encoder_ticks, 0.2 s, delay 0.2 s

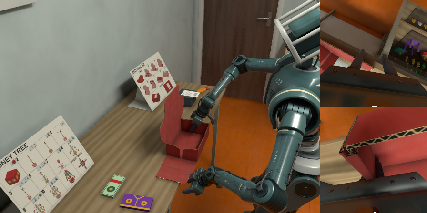R joints 79 27 -115 88 53 -53 80, 534 -123 805, 40 1 -91, -3 100 0, 9. L joints 8 60 -50 107 13 -33 72, 431 279 760, 65 -19 -74, -2 96 -26, 50. Torso joints 432. Base. Camera 129 1234 1763, 35 -79 -49, -92 -39 -3
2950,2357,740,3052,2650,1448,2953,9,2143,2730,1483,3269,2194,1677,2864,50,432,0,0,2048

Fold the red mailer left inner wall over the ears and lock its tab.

2925,2351,728,3041,2606,1467,2974,0,2198,2802,1483,3350,2338,1655,2834,51,430,0,0,2048
